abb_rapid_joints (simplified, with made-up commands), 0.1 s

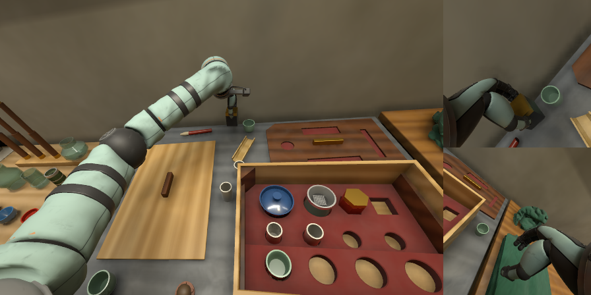R joints 42 103 -13 119 103 -76 64, 520 -361 173, 0 -1 -100, 100 0 0, 46, tips 13 10 104, 18 69 105, 3 69 105. L joints 84 50 -43 65 74 -89 69, 750 282 96, 0 -1 -100, -97 -25 0, 35, tips 13 -16 104, 18 -63 105, 3 -64 105. Torso joints 120. Base. Head 25 28. Camera 235 39 465, 62 38 -69, 41 -90 -13
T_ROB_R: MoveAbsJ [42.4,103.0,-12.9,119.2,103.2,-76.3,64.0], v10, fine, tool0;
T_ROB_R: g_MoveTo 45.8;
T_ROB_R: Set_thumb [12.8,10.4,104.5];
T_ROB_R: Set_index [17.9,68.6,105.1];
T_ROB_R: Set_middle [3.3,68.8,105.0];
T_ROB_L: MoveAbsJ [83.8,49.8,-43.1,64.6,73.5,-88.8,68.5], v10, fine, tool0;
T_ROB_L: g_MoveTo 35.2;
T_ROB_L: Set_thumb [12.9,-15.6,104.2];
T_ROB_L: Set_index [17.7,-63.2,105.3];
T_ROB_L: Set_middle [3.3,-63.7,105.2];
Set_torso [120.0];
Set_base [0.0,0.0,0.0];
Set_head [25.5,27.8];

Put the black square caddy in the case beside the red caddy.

T_ROB_R: MoveAbsJ [42.5,102.9,-12.9,119.2,103.2,-76.3,63.9], v10, fine, tool0;
T_ROB_R: Set_thumb [13.0,10.1,104.5];
T_ROB_R: Set_index [17.9,68.8,105.1];
T_ROB_R: Set_middle [3.3,68.9,105.0];
T_ROB_L: MoveAbsJ [85.6,48.6,-43.6,71.2,76.3,-97.6,78.6], v300, fine, tool0;
T_ROB_L: g_MoveTo 20.5;
T_ROB_L: Set_thumb [13.7,-29.0,101.6];
T_ROB_L: Set_index [17.8,-54.1,104.1];
T_ROB_L: Set_middle [3.4,-59.5,103.9];
Set_base [0.0,-0.1,0.0];
